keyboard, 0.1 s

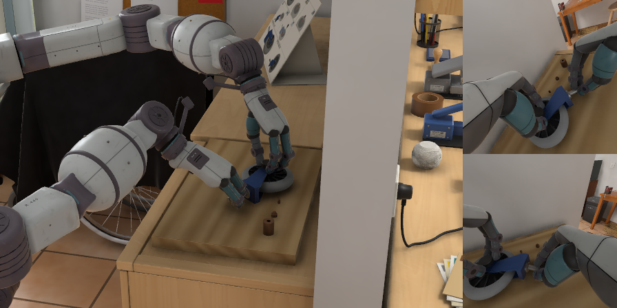R 10 856 1517, 44 82 36, 63 0 -77, 4, tips 22 44 153, 30 67 154, 6 70 154. L 84 827 1617, 0 100 1, -66 -1 75, 19, tips 22 -39 152, 29 -79 154, 5 -78 153. Camera 916, 0 45 90, 100 0 0

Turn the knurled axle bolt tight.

R> x4 L> r1 e8 x15
